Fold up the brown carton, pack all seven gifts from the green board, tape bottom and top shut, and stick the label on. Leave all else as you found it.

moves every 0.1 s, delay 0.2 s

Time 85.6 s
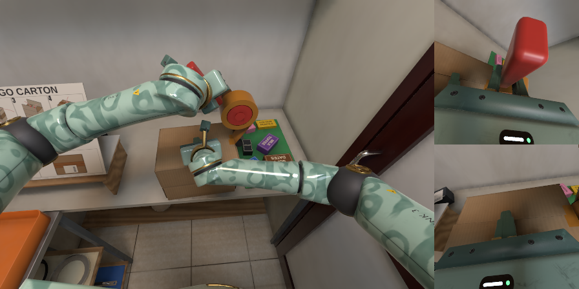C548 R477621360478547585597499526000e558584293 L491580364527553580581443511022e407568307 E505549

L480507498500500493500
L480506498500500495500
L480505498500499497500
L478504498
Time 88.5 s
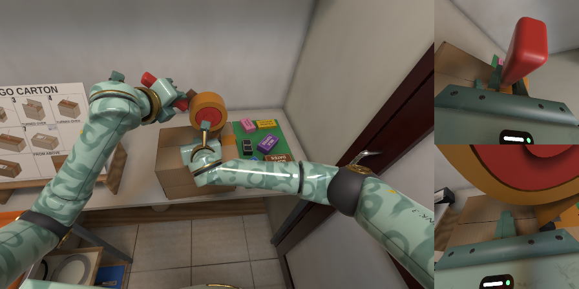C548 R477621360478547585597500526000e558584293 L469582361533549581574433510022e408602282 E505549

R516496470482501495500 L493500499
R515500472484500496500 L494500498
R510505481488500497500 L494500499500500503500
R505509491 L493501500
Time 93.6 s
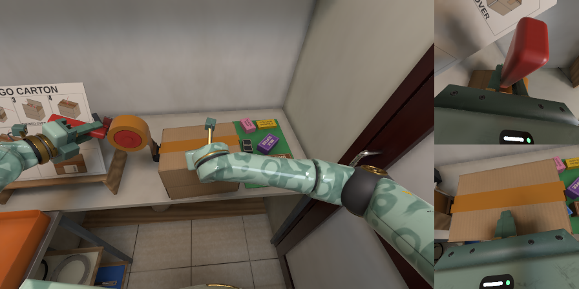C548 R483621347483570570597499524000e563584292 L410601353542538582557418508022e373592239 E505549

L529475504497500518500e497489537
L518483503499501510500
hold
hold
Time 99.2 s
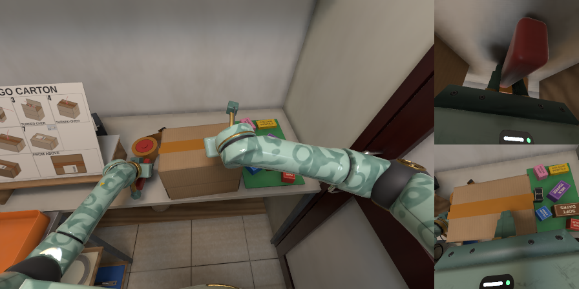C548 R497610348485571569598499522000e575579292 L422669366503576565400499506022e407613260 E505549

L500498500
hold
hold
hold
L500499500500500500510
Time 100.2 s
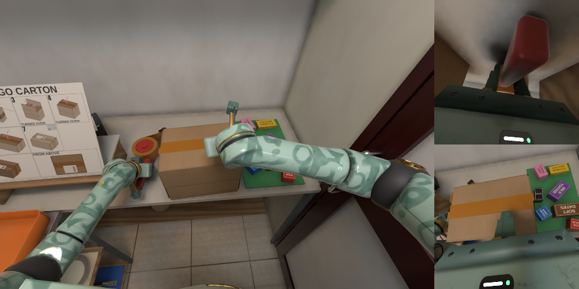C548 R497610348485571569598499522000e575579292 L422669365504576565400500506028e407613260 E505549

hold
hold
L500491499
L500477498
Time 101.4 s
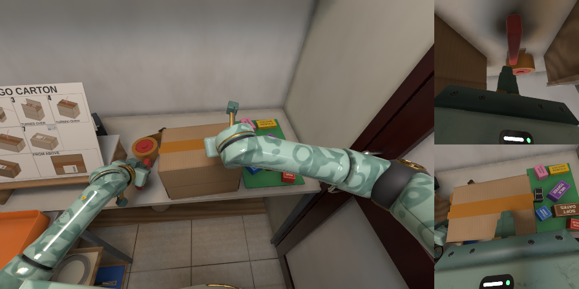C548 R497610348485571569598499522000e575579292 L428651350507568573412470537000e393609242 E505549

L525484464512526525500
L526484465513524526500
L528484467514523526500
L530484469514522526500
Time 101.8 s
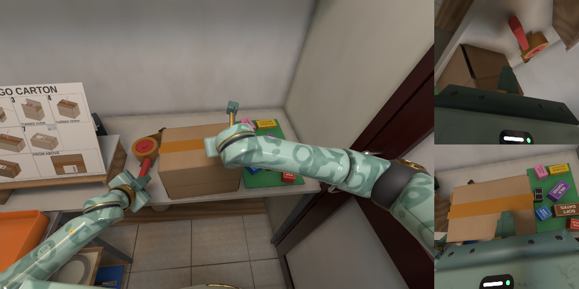C548 R497610348485571569598499522000e575580292 L438644334513559580447436556000e385604233 E505549

L531486471514522527500
L532489473514521527500
L534495475515520527500
L536501476516518528500e511508499
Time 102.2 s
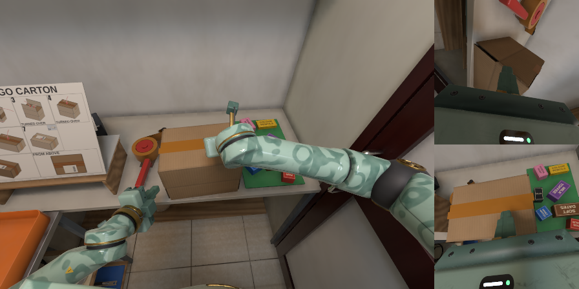C548 R497610348485571569598499522000e575580292 L450638321519548585494414550000e384602229 E505549

L537506478516516529500e515512501
L539508480517516529500
L541509482517516529500
L542509483517515529500
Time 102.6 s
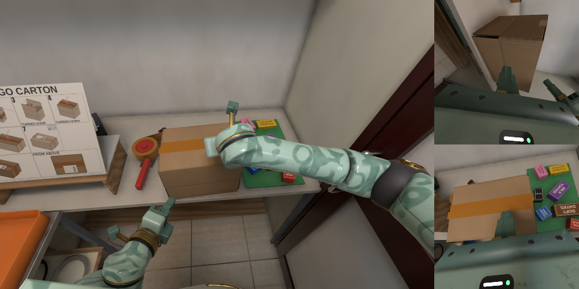C548 R497610348485571569598499522000e575580292 L465639311524537590541412525000e390607228 E505549

L543510484518513529500
L544510486518512529500
L535507490514509523500
L518503495507504512500
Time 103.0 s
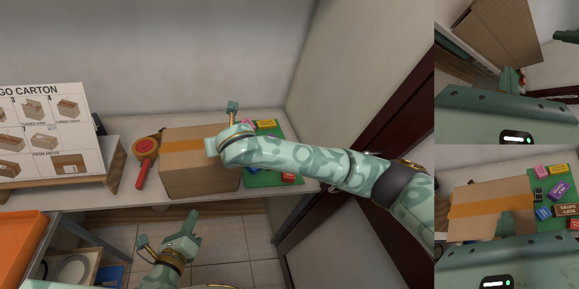C548 R497610348485571569598499522000e575579292 L483643304529524592576436493000e402614231 E505549

L504501499
hold
hold
hold
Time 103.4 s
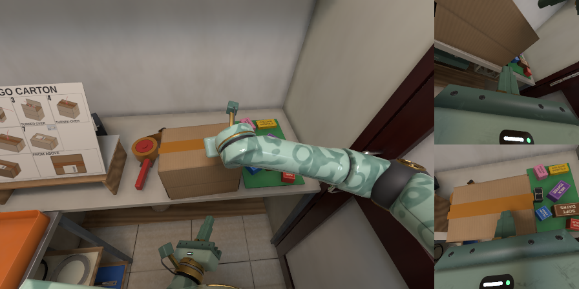C548 R497610348485571569598499522000e574579292 L490645302531520593585450483000e405615231 E505549

hold
hold
L499500499
hold
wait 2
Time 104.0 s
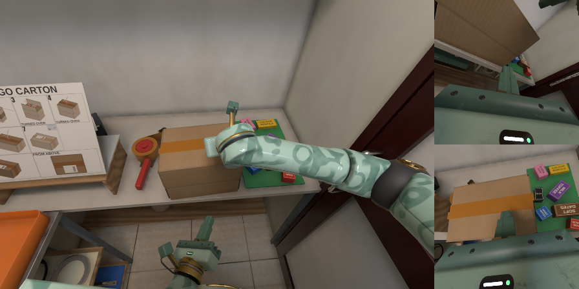C548 R497610348485571569598499522000e575579292 L489645302531520593584449483000e405615231 E505549

L520504497508504512500
L540509493516508525500
L552510493520509531500
L551509494519509529500e541510517
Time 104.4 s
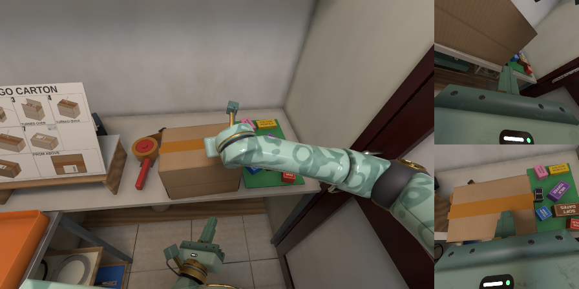C548 R497610348485571569598499522000e575579292 L495646301533517593589460476000e408616232 E505549

L532505496511506518500e525505513
L511502498
L500500499500501501500
hold
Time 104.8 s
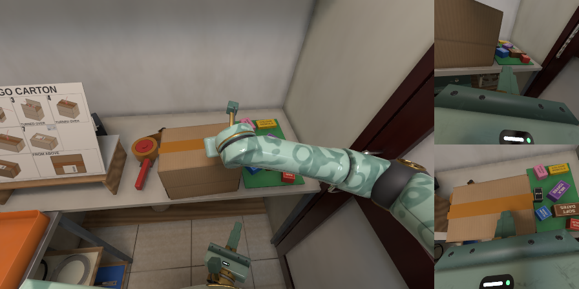C548 R497610348485571569598499522000e574579292 L511649299537508592593498463000e423620238 E505549

R500499500
R500494500e500492500 L500495500e502495494
R500486500e501481500 L500487500e503487487
R500478499e501473500 L500479500e504480485
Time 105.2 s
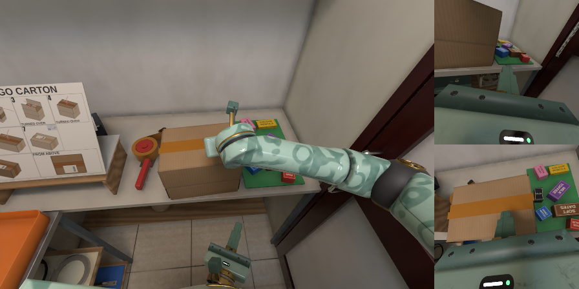C548 R496610348485571569598499522000e574579292 L511649299538508592593498462000e423620237 E505549

R500474498e501471500 L500475499e503478486
R500473499e501470501 L500473500e502477487
R500478500e501472500 L500478500e503478488
R500484501e500475499 L499484500e505478491
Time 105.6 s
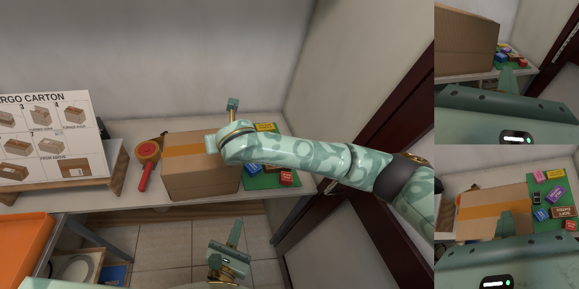C548 R497608349485571569598499522000e575576295 L511648301538508592593498462000e424620233 E505549

Re500486499 L499493499e504487493
hold
L500500500
hold
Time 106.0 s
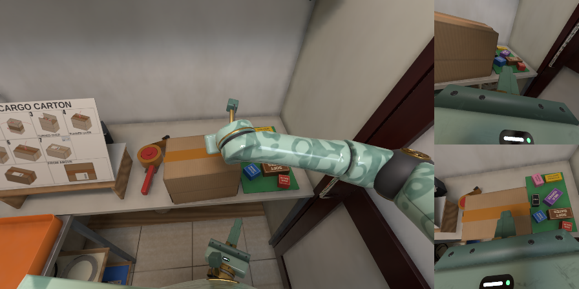C548 R497611350485571569598499522000e575575295 L511650302538508592593498462000e425620231 E505549

hold
R500499499
Le498500509
Le495501519
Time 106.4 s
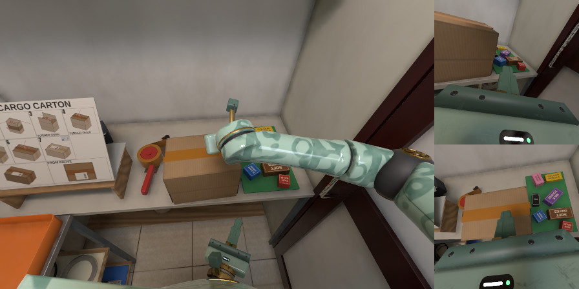C548 R497610350485571569598499522000e575575295 L511649302538508592593498462000e425620231 E505549

Le494500524
Le496500521
hold
hold
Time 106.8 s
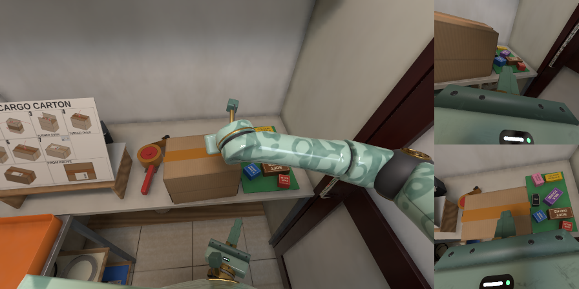C548 R497610350485571569598499522000e575575295 L511649302538508592593498462000e423620239 E505549

hold
B501502501
B504510506
B509522514
B514536523
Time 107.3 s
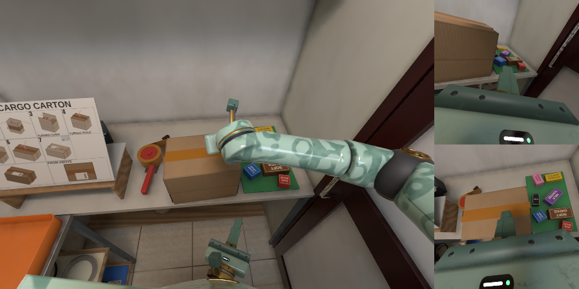C548 R497610350485571569598500522000e575575295 L511649302538508592593498462000e423620240 E505549

B518546529
B521554534
B522558536
B522559537
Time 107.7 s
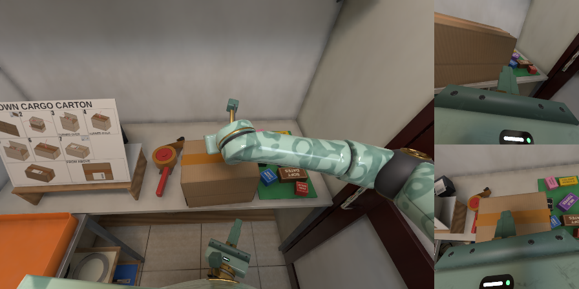C548 R497610350485571569598500522000e571575298 L511649302538508592593498462000e420620240 E505549

L500499499 B521556535
B519550531
B515539524
B511527517
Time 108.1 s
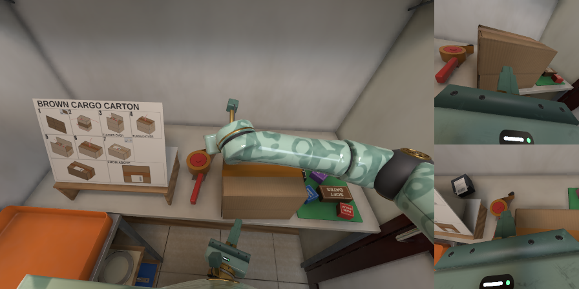C548 R497610350485571569598499522000e573575297 L511649302538508592593497462000e421620240 E505549

B506514509
hold
hold
hold
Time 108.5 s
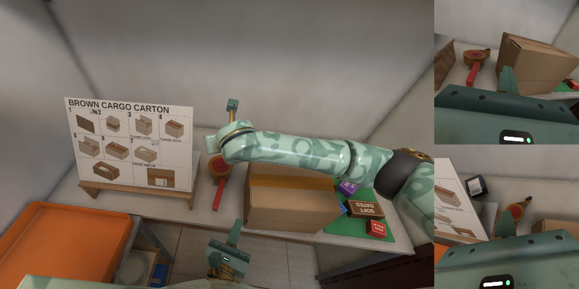C548 R497610350485571569598499522000e576575295 L511649302538508592592497462000e424620239 E505549

hold
hold
hold
hold
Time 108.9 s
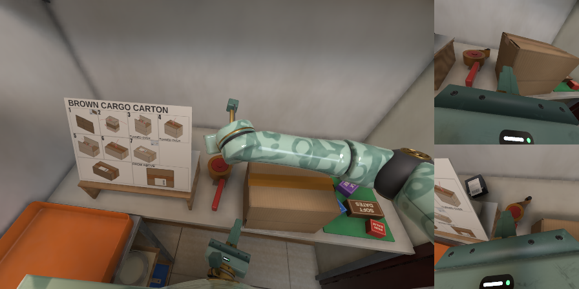C548 R497610350485571569598499522000e575575295 L511649302538508592593498462000e423620240 E505549

hold
Le499499512
L500499500e498498528
Le498496539
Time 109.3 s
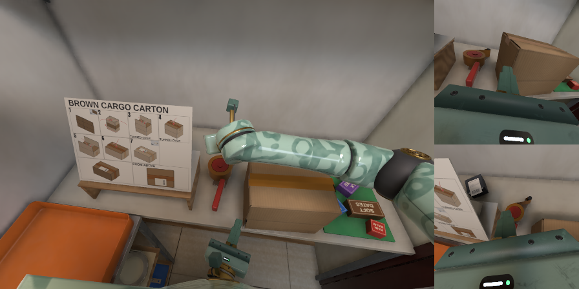C548 R497610350485571569598499522000e575575295 L511649302538508592593498462000e423620241 E505549

L501500500e501494541
Le505492541
Le508491539
Le510490537
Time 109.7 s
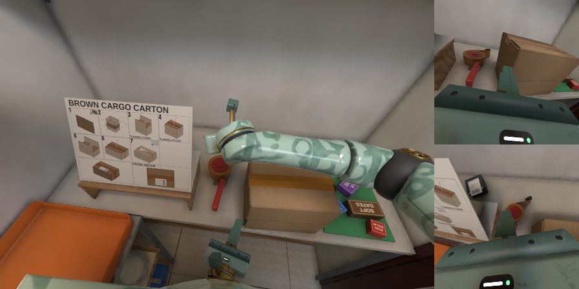C548 R497610350485571569598499522000e575575295 L511649302538508592593498462000e424618257 E505549

Le513488535
L501500499e516487533
Le518487530
hold
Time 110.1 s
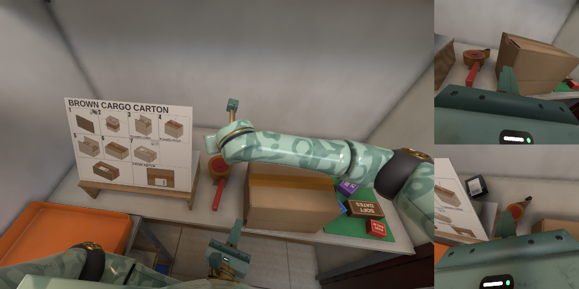C548 R497610350485571569598499522000e575575295 L511649302538508592593498462000e427614269 E505549

Le505496508
hold
hold
hold
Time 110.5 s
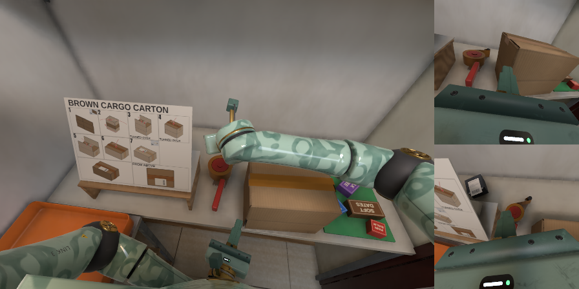C548 R497610350485571569598499522000e575575295 L511649302538508592593498462000e432610277 E505549

R524503488504500501500 L500500503
R548507476508500502500 L500500506
R561509470510500503500 L501499507
R561509470510500503500 L502499507
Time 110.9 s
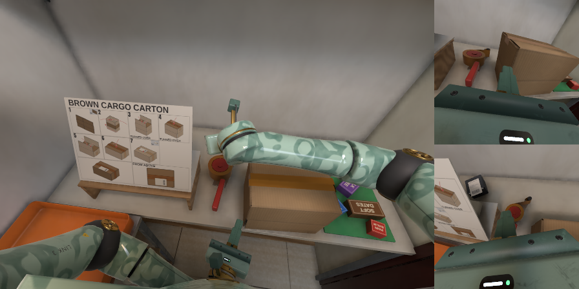C548 R503611347485568572598499522000e586577290 L511649302538508592593498462000e433610277 E505549

R559509470510500503500 L500500507
R558508470510501503500 L499500507
R559508470510501503500 L499499507
R560508470510500502500 L500499507
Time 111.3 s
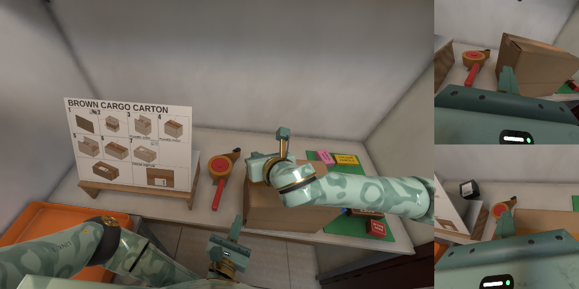C548 R528615335482556581598501522000e610577270 L511649306538508592593498462000e432609279 E505549

R560508470511500502500 L501500507
R559508470511500503500 L500500507
R558508471511500503500 L500500507
R559508471510500502500 L500500507
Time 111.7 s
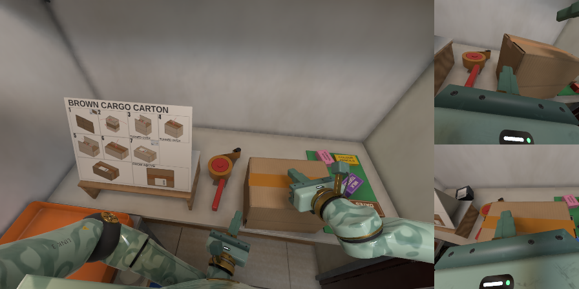C548 R553618322481542588598501521000e626567243 L511649309538508592593498462000e432608281 E505549

R559507471510500502500 L500499507
R557507471511500503500 L500499507
R552511475511500503500 L500500507
R543517481510499503500 L500500507
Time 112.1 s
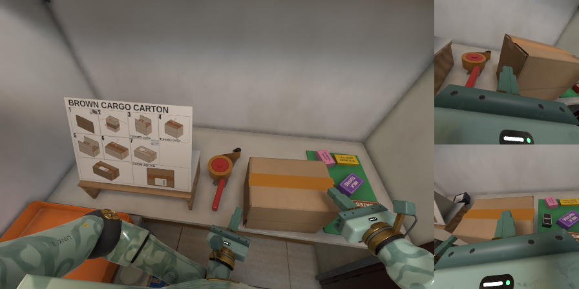C548 R578622310480529594598501520000e631555227 L511649312538508592593498462000e432607282 E505549

R528529493509499503500 L500500507499499500500
R513540505508500502500e491539520 L500500507
R500550517507501502500e483554528 L500500507
R493552522506500502500e477556528 L500500507
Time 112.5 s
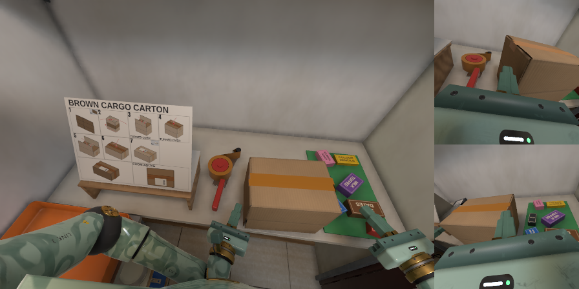C548 R594632304478515596598502521000e630562229 L511649315537509592593498463000e432606283 E505549

R492535515 L500500505
R496512506501501500500
R499501501
hold
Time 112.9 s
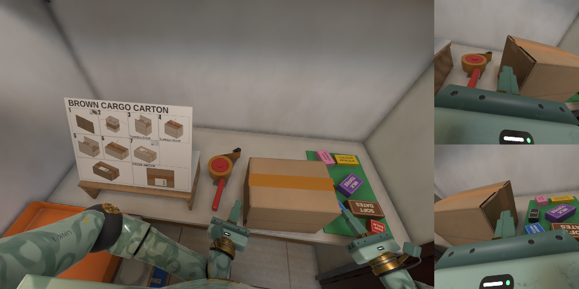C548 R593649310478508597598503522000e623578236 L512649317537509593593498463000e433606284 E505549

hold
hold
hold
R500499501
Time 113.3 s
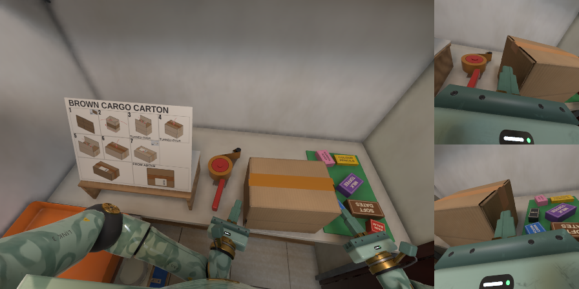C548 R592649310479508597598502521000e623578236 L512649317537509593593498463000e433606284 E505549

hold
hold
R499500500
hold
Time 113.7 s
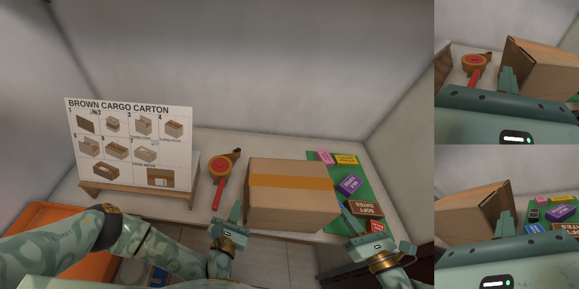C548 R592649311479508597598502521000e623578236 L512649317537509593593498463000e433606284 E505549

hold
Re500502492
Re500504486
Re499505484
Re498505485
